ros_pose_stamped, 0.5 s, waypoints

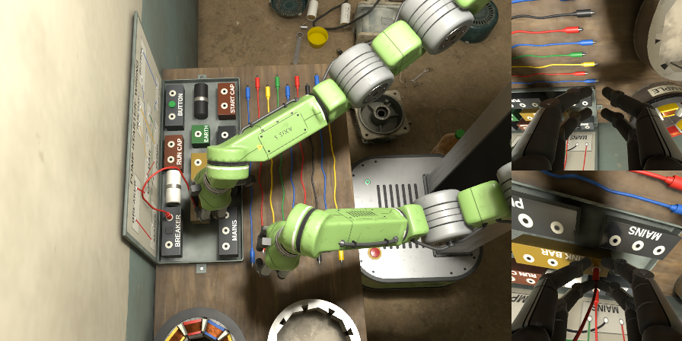R 653 122 72, 28 6 -96, -25 97 -2, 13, tips 18 -14 147, 18 14 147, -18 7 144, -18 -10 144. L 511 254 138, 26 -2 -97, 7 100 0, 13, tips 18 15 147, 18 -14 147, -18 -15 147, -18 15 146. Base. Camera 522 465 1274, 1 -33 -94, -100 3 -2
right_pose: {position: {x: 0.6534, y: 0.1216, z: 0.0717}, orientation: {x: -0.126, y: 0.982, z: 0.010, w: 0.142}}
right_gripper: {position: 0.0125}
right_thumb: {thumb_x: 0.0184, thumb_y: -0.0144, thumb_z: 0.1468}
right_index: {index_x: 0.0184, index_y: 0.0141, index_z: 0.1466}
right_middle: {middle_x: -0.0184, middle_y: 0.0067, middle_z: 0.1441}
right_ring: {ring_x: -0.0184, ring_y: -0.0100, ring_z: 0.1445}
left_pose: {position: {x: 0.5110, y: 0.2544, z: 0.1376}, orientation: {x: 0.036, y: 0.991, z: -0.007, w: 0.131}}
left_gripper: {position: 0.0132}
left_thumb: {thumb_x: 0.0184, thumb_y: 0.0147, thumb_z: 0.1469}
left_index: {index_x: 0.0184, index_y: -0.0144, index_z: 0.1469}
left_middle: {middle_x: -0.0184, middle_y: -0.0145, middle_z: 0.1470}
left_ring: {ring_x: -0.0184, ring_y: 0.0145, ring_z: 0.1465}
base: {forward: 0.0000, left: 0.0000, turn_left: 0.000}

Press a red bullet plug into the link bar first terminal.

right_pose: {position: {x: 0.6519, y: 0.1198, z: 0.0695}, orientation: {x: -0.127, y: 0.982, z: 0.008, w: 0.138}}
right_gripper: {position: 0.0132}
right_thumb: {thumb_x: 0.0184, thumb_y: -0.0143, thumb_z: 0.1468}
right_index: {index_x: 0.0184, index_y: 0.0146, index_z: 0.1471}
right_middle: {middle_x: -0.0184, middle_y: 0.0191, middle_z: 0.1473}
right_ring: {ring_x: -0.0184, ring_y: -0.0166, ring_z: 0.1472}
left_pose: {position: {x: 0.5136, y: 0.2553, z: 0.1362}, orientation: {x: 0.036, y: 0.991, z: -0.007, w: 0.130}}
left_gripper: {position: 0.0129}
left_thumb: {thumb_x: 0.0184, thumb_y: 0.0147, thumb_z: 0.1471}
left_index: {index_x: 0.0184, index_y: -0.0140, index_z: 0.1461}
left_middle: {middle_x: -0.0184, middle_y: -0.0142, middle_z: 0.1469}
left_ring: {ring_x: -0.0184, ring_y: 0.0149, ring_z: 0.1465}
